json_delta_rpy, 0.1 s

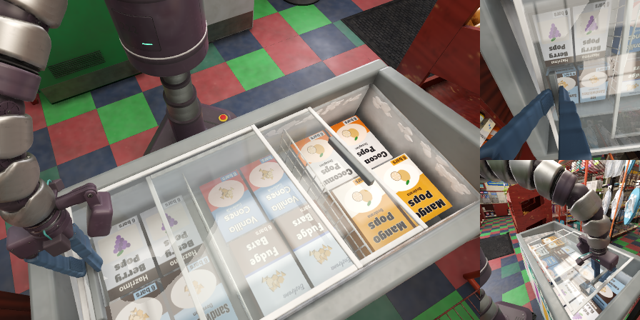R 743 163 829, 19 18 -97, -71 71 0, 16. Camera 768 516 1540, -47 -15 -87, -30 95 0

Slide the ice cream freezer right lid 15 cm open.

{"arm": {"position": {"x": -12.2, "y": 11.9, "z": -0.1}, "grip": 0.09}}
